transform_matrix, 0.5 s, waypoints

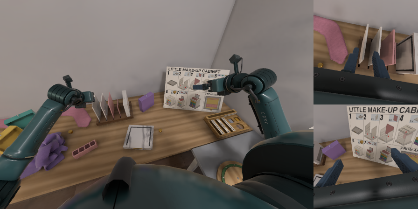R 463 -362 301, 82 7 -57, 9 -100 -1, 110. L 616 226 204, 69 3 -72, -1 -100 -4, 32. Base. Head -15 44. Camera 110 -22 585, 69 -18 -70, -26 -97 0
right matrix: 0.564 0.085 0.822 0.463 0.043 -0.996 0.074 -0.362 0.825 -0.006 -0.565 0.301; gripper: 0.110
left matrix: 0.720 -0.009 0.694 0.616 -0.037 -0.999 0.025 0.226 0.693 -0.044 -0.720 0.204; gripper: 0.032
base: 0.000 0.000 0.000
head: -0.261 0.768

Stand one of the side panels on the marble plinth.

right matrix: 0.562 0.085 0.823 0.463 0.044 -0.996 0.073 -0.361 0.826 -0.005 -0.564 0.302
left matrix: 0.719 -0.009 0.695 0.616 -0.036 -0.999 0.024 0.227 0.694 -0.043 -0.719 0.205
base: 0.010 -0.008 0.007
head: -0.259 0.768
